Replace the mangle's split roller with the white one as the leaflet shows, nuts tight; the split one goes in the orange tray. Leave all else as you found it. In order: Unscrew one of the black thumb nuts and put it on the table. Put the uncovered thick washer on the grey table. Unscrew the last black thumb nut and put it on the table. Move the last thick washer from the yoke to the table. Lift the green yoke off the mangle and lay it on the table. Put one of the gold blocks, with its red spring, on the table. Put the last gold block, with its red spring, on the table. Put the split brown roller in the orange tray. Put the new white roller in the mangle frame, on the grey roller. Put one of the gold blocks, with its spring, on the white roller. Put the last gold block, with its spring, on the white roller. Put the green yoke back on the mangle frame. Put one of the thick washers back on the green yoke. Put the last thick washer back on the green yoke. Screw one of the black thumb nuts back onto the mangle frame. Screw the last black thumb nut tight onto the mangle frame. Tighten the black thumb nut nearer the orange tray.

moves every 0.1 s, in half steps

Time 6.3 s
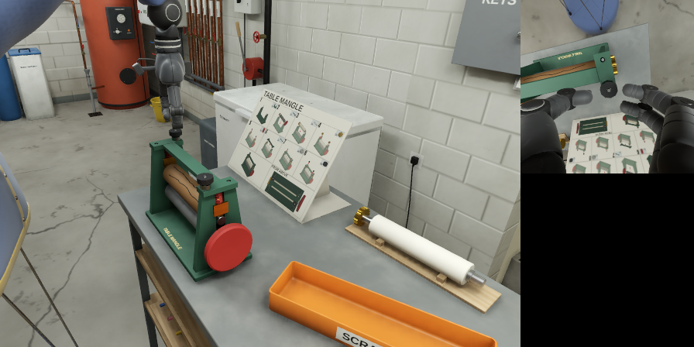C527 R445579475500600500470500595043t500466659i515532660m485532660e473461373

hold
hold
R496524502t500502500i500499500m500499500e507512509
R498546504t500504499i500497499m500497499e514524517
R498546504t500502500i500499500m500499500
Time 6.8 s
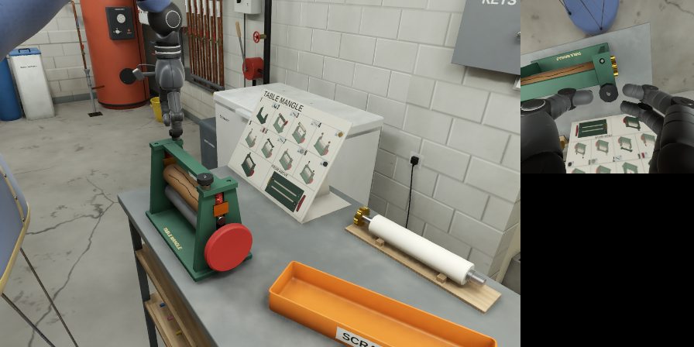C527 R445584475500600500470500595041t500468658i515532660m485532660e474463375

R498532504i500499500m500499500
R496514500
R496502500
hold
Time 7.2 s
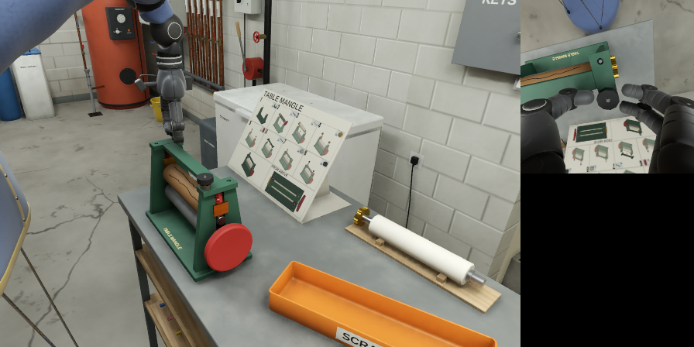C527 R445589476500600500470500595039t500469658i515531660m485531660e475465376

hold
Rt500504500i500496500m500496500
Rt500511500i500488500m500488500
Rt500511500i500488500m500488500
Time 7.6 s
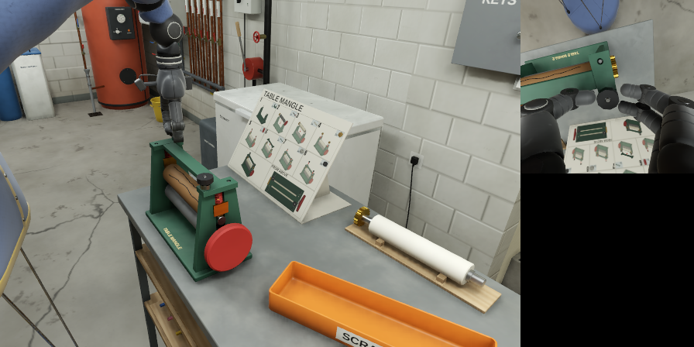C527 R445588476500600500470500595031t500473659i515527660m485527660e475465376

Rt500509500i500490500m500490500
Rt500496500i500499500m500499500
Rt500500497i500496497m500497497
Rt500506494i500493495m500493495
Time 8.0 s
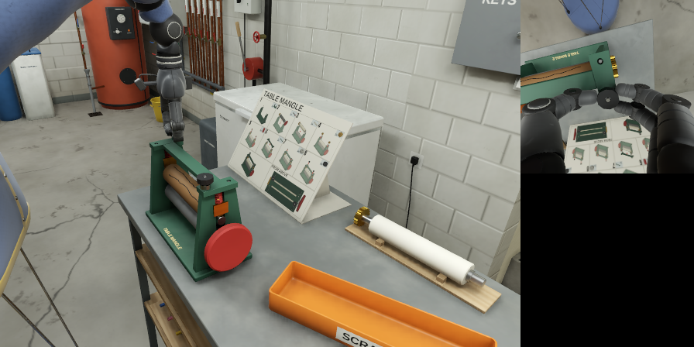C527 R445588476500600500470500595024t500474659i515521661m485521661e475465376

Rt500511494i500490495m500490495
hold
Rt500512495i500489496m500490496
Rm500490496
Rt500512495m500489496
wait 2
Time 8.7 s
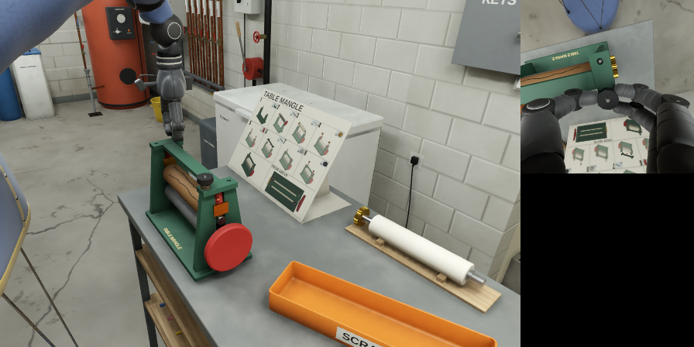C527 R445589476500600500470500595020t500476658i515519660m485519660e476465376

hold
R498498500500460500500
R500498500500418500500e482478500
R500498502500398500500
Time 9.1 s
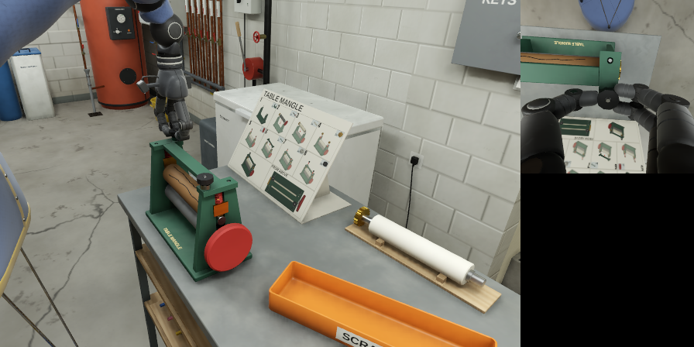C527 R446589476500600500437500578020t500476658i515520660m485519660e474463376

R500498502500398500500
R500498502500398500500e476474502
R500498502500398500500
R500498502500402500500e472472505
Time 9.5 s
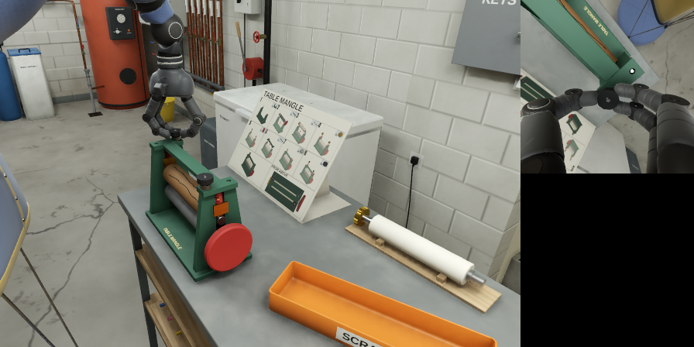C527 R446588476500600500401500516020t500477658i515520660m485519660e468457377

R500498502500430500500
hold
hold
hold
R500496502t500507497i500493497m500493497
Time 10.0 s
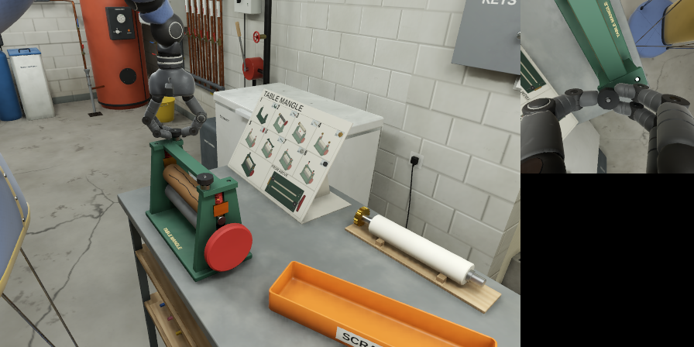C527 R446588476500600500400500494020t500477658i515520660m485519660e466455377

R500494502t500501500i500498500m500498500
R498490500t500499500i500501500m500501500
R496486500t500497499i500502499m500502499
R490482501500500500500t500496499i500503499m500503499
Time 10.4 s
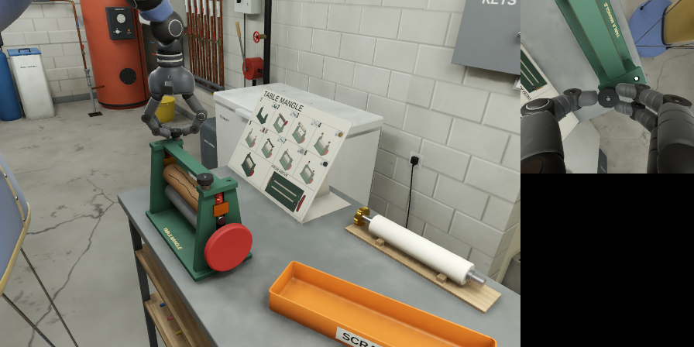C527 R446587476500600500400500494026t500474658i515522661m485522661e465454377

R484480500t500494500i500506499m500506499
R478484500t500486503i500514502m500515502
R476488500t500486511i500521515m500521515
R476494500t500482517i500521517m500521517
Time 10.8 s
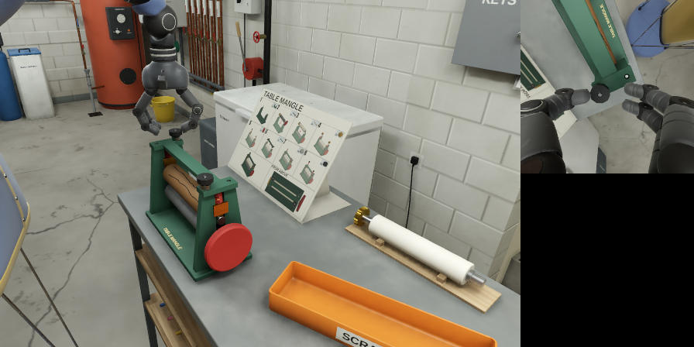C527 R442584476500600500400500494051t500462662i515535665m485536665e464453376

R480498500t500488514
R486500501i500506505
hold
hold
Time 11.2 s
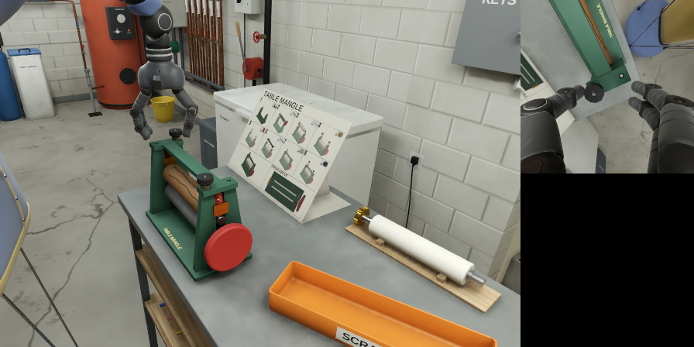C527 R440584476500600500400500494077t500450677i515550678m485549678e464452377

Rt500499499
R494498505t500499500
R478498524
R458498542e482500544
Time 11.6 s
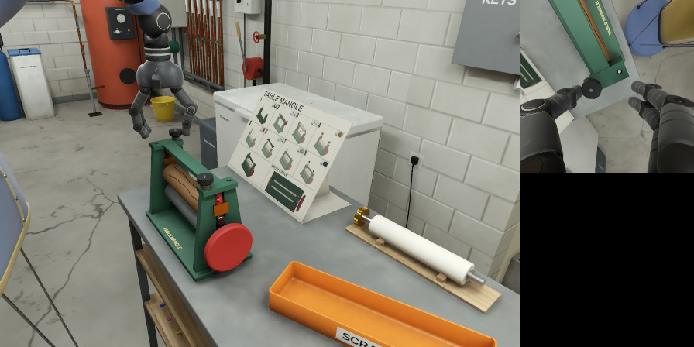C527 R438584479500600500400500494081t500446676i515550678m485549678e463453379

R441498532e480496540
R434498507t500503500e486496520
R443498472t500505500
R463498447
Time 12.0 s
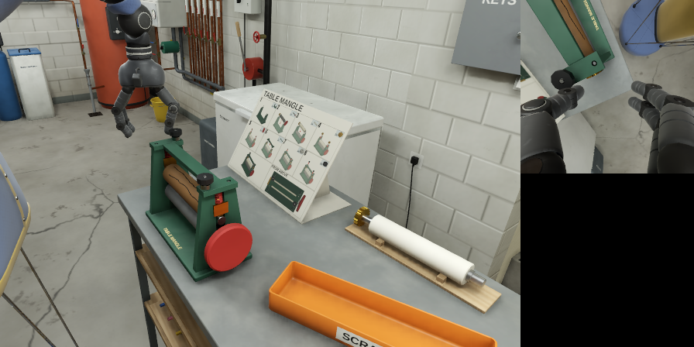C527 R426584478501600500400500493077t500450676i515550678m485549678e460451383

R496496440
R525498445
R545500469t500498500e520502458
R556500496e512504479
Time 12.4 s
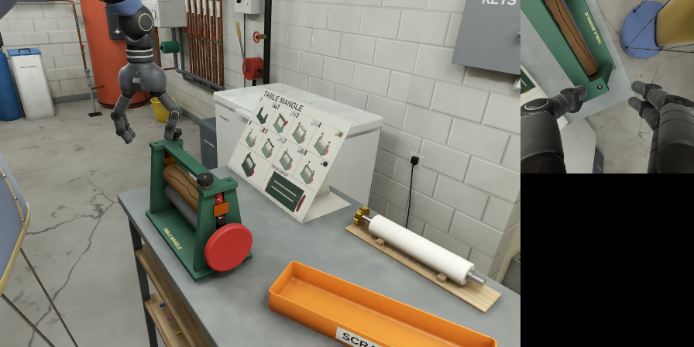C527 R432584469500600500400500494073t500454676i515550678m485549678e463451374

R547498529e505506508
R531498553t500494501e497510532
R501498568t500495500e489508549
R470498563e483506554
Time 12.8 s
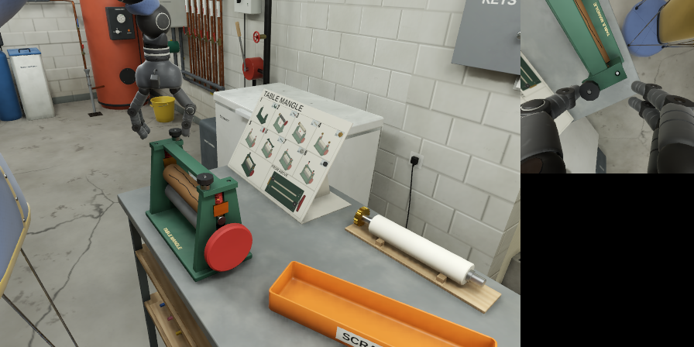C527 R437584478499600499400499495083t500444677i515550678m485549678e463452379

R445496536t500503500e484500538
R436496504t500505500e490496519
R445496471t500505500e499496492
R463498449e509496471
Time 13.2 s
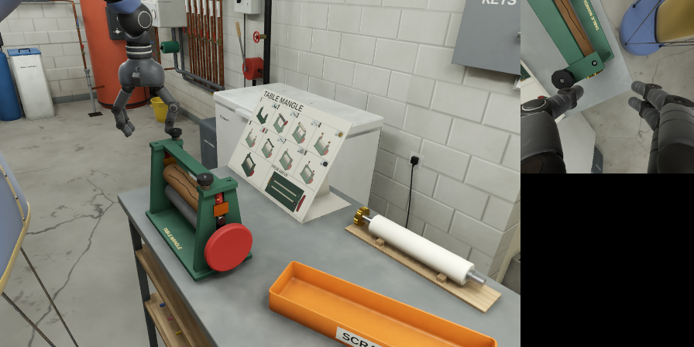C527 R426584478500600500400500493078t500449676i515550678m485549678e460451383

R496500440t500503500e517498452
R525498445
R545498469t500499500
R556498496t500496500
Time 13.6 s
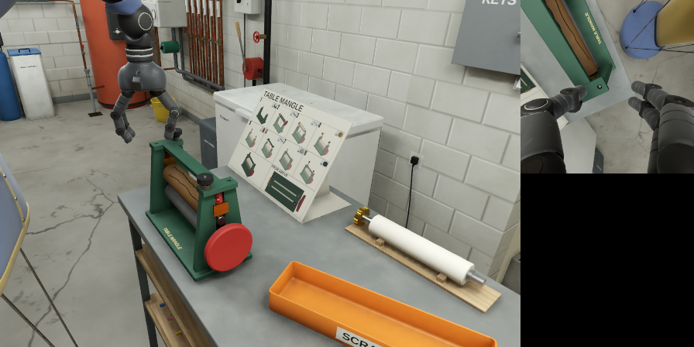C527 R432583469500600500400500494073t500454676i515550678m485549678e463451373

R549500529
R532500555t500494500
R499498568t500496500e485504552
R468498562e477498553
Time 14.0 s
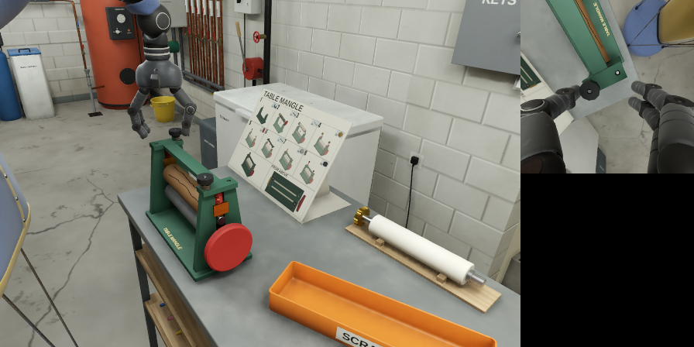C527 R438584477499600499400499495082t500445676i515550678m485549678e463453379

R445496534t500503501
R436496504
R445496473t500506500
R463498451t500506500
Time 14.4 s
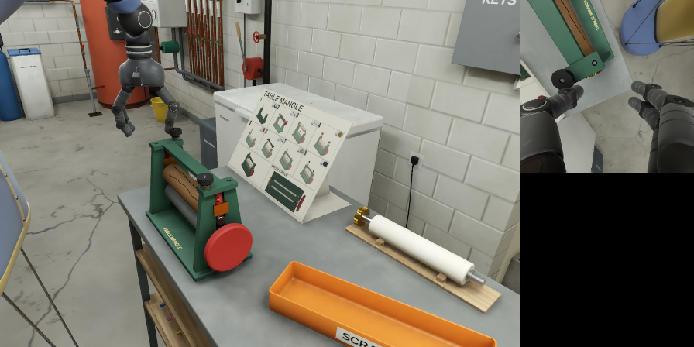C527 R426583478500600500400500493078t500449677i515550678m485549678e460452383

R496498440t500503500
R525498445e521498446
R545498469t500499500e518500456
R554498497t500496500e514504477
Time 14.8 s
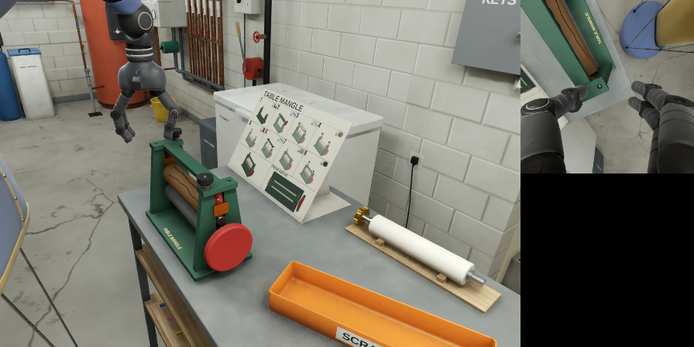C527 R432583469500600500400500494072t500455677i515550678m485549678e463451374

R549500529t500494500e507510507
R533500553t500492500e497510532
R499498570t500493500e487508552
R468498564e483504554
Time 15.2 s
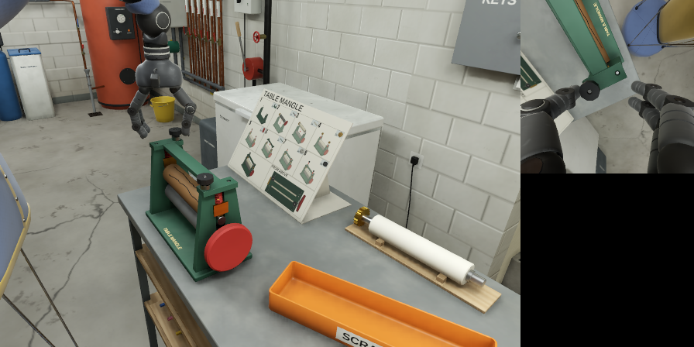C527 R437584478499600499400499495083t500444677i515550678m485549678e463453378

R445496536t500502500e484500538
R436496504t500504500e490498519
R445496473t500505500e499496492
R463498451t500506500e509496471
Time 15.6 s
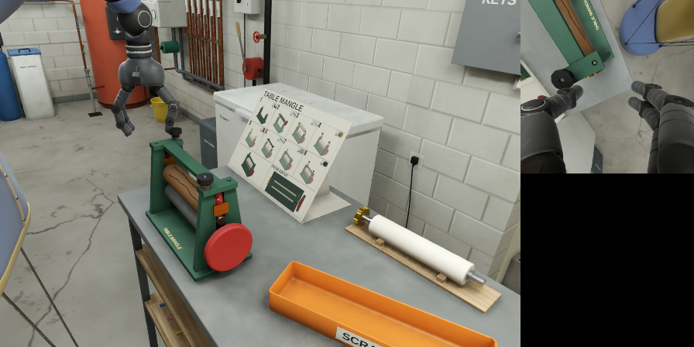C527 R426583478500600500400500493078t500448676i515550678m485549678e460452383

R496498440t500504500e519498452
R525498445e525500445
R545498469t500499500e522504458
R556500496e516508478
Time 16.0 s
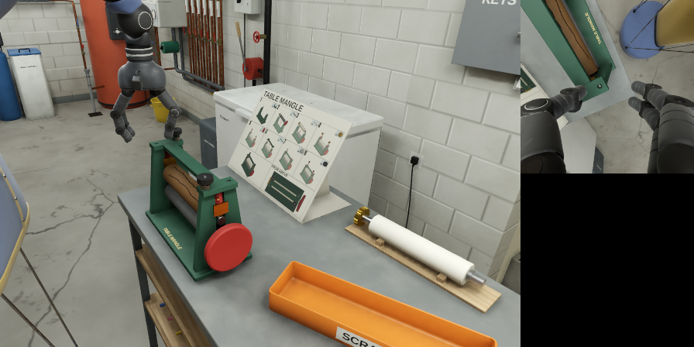C527 R432583469500600500400500494073t500454676i515550678m485549678e464451373

R549500529t500496500e507510507
R531498553t500494500e497508532
R499498568t500496500e487506552
R468498564
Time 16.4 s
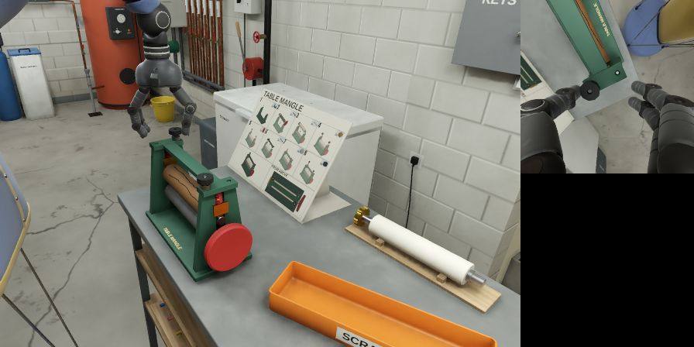C527 R437583478499600499400499495082t500444676i515550678m485549678e463453378

R445498536
R436496506t500504500
R445496471t500505500
R461498450t500506500
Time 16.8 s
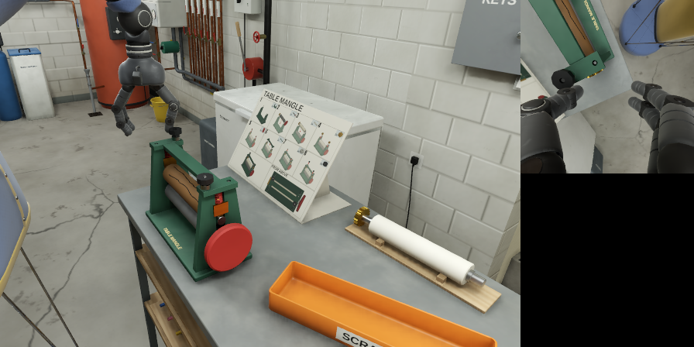C527 R427583480500600500400500493079t500448676i515550678m485549678e461452383

R494498440t500503501e515494452
R523498445e519496446
R545498469e518502456
R556500496t500497500e516508476
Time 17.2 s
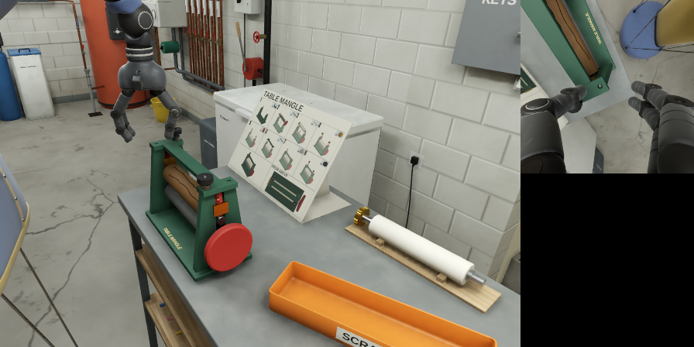C527 R432583469500600500400500494073t500454677i515550678m485549678e464451373

R553498531t500496500e509510507
R543498552t500494500e501508528
R523498546t500495500
R504498522
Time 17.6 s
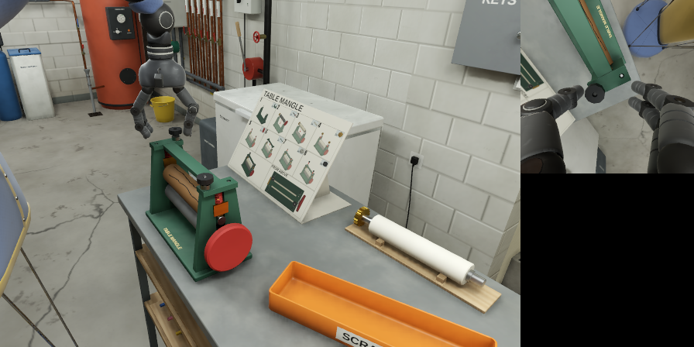C527 R440583476499600499400499494079t500448677i515550678m485549678e465453376

Rt500501500
hold
hold
hold
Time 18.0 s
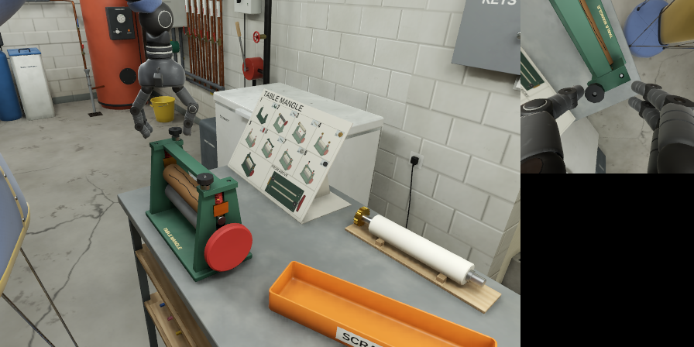C527 R440583475500600500400500494078t500449677i515550678m485549678e464453376

R498500504
hold
hold
hold
R476500524
